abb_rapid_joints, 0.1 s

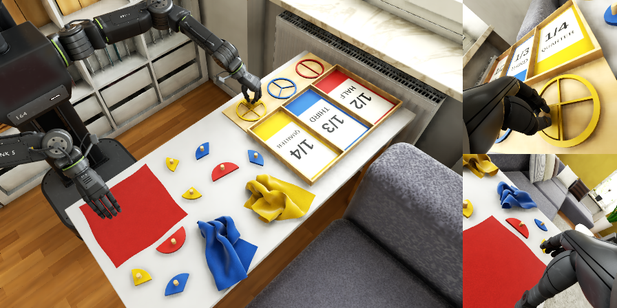R joints 111 20 -110 97 71 -67 84, 568 -17 130, 0 0 -100, 100 0 0, 81, tips 13 -10 103, 18 89 104, 3 90 105, -11 90 102, -24 88 86. L joints 104 82 -117 79 74 -43 33, 516 597 32, 1 1 -100, -89 -45 -1, 4, tips 13 -29 105, 20 -46 105, 5 -46 106, -9 -36 47, -18 -35 43. Torso joints 511. Base. Camera 1140 -32 926, -45 37 -81, 68 73 -5
T_ROB_R: MoveAbsJ [111.4,20.3,-110.3,97.3,70.8,-67.2,83.6], vmax, fine, tool0;
T_ROB_R: g_MoveTo 80.6;
T_ROB_R: Set_thumb [12.5,-10.3,103.3];
T_ROB_R: Set_index [17.8,89.0,104.3];
T_ROB_R: Set_middle [3.3,89.6,105.3];
T_ROB_R: Set_ring [-10.6,89.9,102.2];
T_ROB_R: Set_little [-23.7,87.8,85.8];
T_ROB_L: MoveAbsJ [103.6,82.1,-117.4,78.8,73.9,-43.1,33.2], vmax, fine, tool0;
T_ROB_L: g_MoveTo 4.0;
T_ROB_L: Set_thumb [13.2,-29.4,104.7];
T_ROB_L: Set_index [20.1,-45.5,105.1];
T_ROB_L: Set_middle [5.2,-46.4,106.1];
T_ROB_L: Set_ring [-9.0,-35.9,47.2];
T_ROB_L: Set_little [-18.4,-34.8,42.9];
Set_torso [511.3];
Set_base [0.0,0.0,0.0];

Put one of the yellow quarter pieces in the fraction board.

T_ROB_L: g_MoveTo 1.5;
T_ROB_L: Set_thumb [12.7,-29.9,104.2];
T_ROB_L: Set_index [20.1,-45.6,105.2];
T_ROB_L: Set_middle [5.2,-46.0,105.6];
T_ROB_L: Set_ring [-8.7,-35.7,47.4];
T_ROB_L: Set_little [-17.9,-34.7,43.7];
